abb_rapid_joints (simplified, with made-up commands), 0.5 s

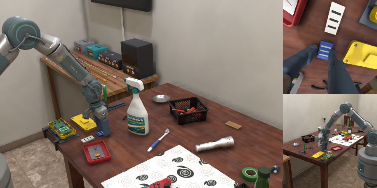R joints 45 45 100 11 27 -7, 472 -408 15, 16 -4 -99, 72 69 9, 37. Torso joints 108. Base. Camera -763 -755 780, 90 11 -42, 9 -99 -5
MoveAbsJ [44.7,44.7,100.0,10.6,27.2,-7.4], v10, fine, tool0;
g_MoveTo 37.5;
Set_torso [108.4];
Set_base [0.0,0.0,0.0];

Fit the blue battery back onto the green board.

MoveAbsJ [44.6,43.6,100.0,10.2,28.3,-7.0], v10, fine, tool0;
g_MoveTo 22.5;
Set_base [0.0,0.1,0.0];
